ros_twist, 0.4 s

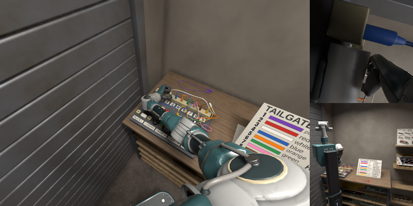R 621 -396 920, -23 -89 -40, 94 -31 15, 6, tips 16 32 106, 18 60 107, 7 45 63, -10 42 56, -22 42 51. Base. Head -25 52. Camera 123 -36 1594, 56 -26 -79, -42 -91 0

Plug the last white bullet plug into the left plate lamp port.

twist: {linear: {x: 0.007, y: 0.024, z: 0.089}, angular: {x: 0.06, y: -0.01, z: -0.03}}
gripper: {position: 0.014}
thumb: {thumb_x: 0.002, thumb_y: -0.005, thumb_z: 0.000}
index: {index_x: -0.001, index_y: 0.008, index_z: 0.001}
middle: {middle_x: 0.000, middle_y: -0.001, middle_z: 0.021}
ring: {ring_x: 0.001, ring_y: -0.004, ring_z: 0.017}
little: {little_x: 0.002, little_y: -0.005, little_z: 0.015}
cmd_vel: {linear: {x: 0.000, y: 0.000}, angular: {z: 0.000}}
head: {pan: 0.00, tilt: 0.00}
